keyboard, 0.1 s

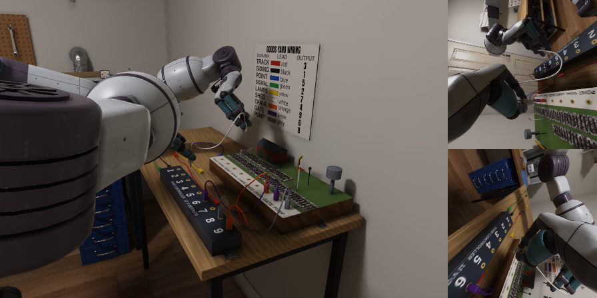R -100 297 808, 59 73 36, -50 -3 87, 0, tips 24 44 153, 27 70 155, 9 56 78. L 64 220 876, 55 73 -40, 49 10 86, 0, tips 19 -44 152, 27 -69 155, 9 -55 78. Base. Camera 445, 0 33 94, 100 -1 0

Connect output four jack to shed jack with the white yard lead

R> d2 f4 e2 L> d5 f20 s9 k1 l1
